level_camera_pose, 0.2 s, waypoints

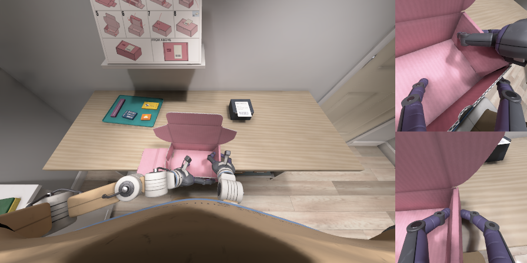R 108 592 263, 3 61 79, 99 11 -12, 14, tips 0 -27 144, 0 4 142. L 8 595 179, 57 74 36, 75 -28 -60, 126, tips 0 73 146, 0 -74 147. Base. Head 0 56. Camera 1473, 0 83 56, 100 0 0
R527648316503561579599511488014t500500500i500500500 L502649295557574536575472440126t500500500i500500500 B500500500 E500500

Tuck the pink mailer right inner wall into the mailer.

R528649316504561579597516482000t500522493i500477486 L501651294557574534576468443126t500498501i500497499
